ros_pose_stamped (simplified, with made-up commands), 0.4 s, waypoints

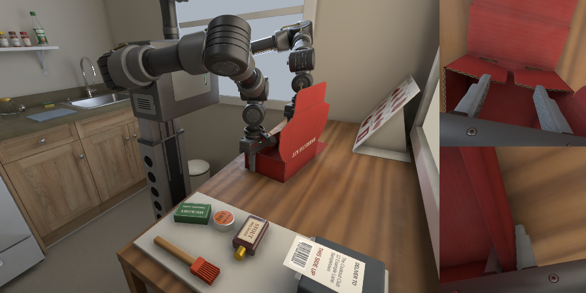R 410 -19 17, 0 0 -100, -16 -99 0, 10. L 493 206 84, 1 0 -100, 98 -18 1, 60. Base. Camera 733 -659 431, -54 73 -42, 81 58 -5
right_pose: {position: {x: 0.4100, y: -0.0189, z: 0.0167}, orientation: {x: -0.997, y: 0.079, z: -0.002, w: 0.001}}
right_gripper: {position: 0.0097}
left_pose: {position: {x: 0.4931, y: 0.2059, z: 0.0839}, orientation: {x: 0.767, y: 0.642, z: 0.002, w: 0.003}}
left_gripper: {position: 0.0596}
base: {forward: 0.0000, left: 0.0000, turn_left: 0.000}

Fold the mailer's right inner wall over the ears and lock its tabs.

right_pose: {position: {x: 0.4105, y: -0.0226, z: 0.0163}, orientation: {x: -0.997, y: 0.079, z: -0.001, w: 0.003}}
right_gripper: {position: 0.0063}
left_pose: {position: {x: 0.4933, y: 0.2090, z: 0.0902}, orientation: {x: 0.767, y: 0.641, z: -0.002, w: -0.001}}
left_gripper: {position: 0.0612}
